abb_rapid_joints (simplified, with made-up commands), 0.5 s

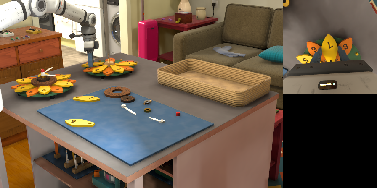R joints -12 73 42 0 64 -122, 788 159 51, 1 0 -100, 71 70 0, 53. Torso joints 546. Base. Camera -438 -1378 625, 67 65 -36, 69 -73 -2
MoveAbsJ [-12.4,73.0,42.3,-0.2,64.5,-122.1], v10, fine, tool0;
g_MoveTo 52.8;
Set_torso [546.1];
Set_base [0.0,0.0,0.0];

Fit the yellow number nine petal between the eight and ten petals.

MoveAbsJ [-12.4,73.2,42.3,-0.2,64.4,-122.1], v10, fine, tool0;
g_MoveTo 66.0;
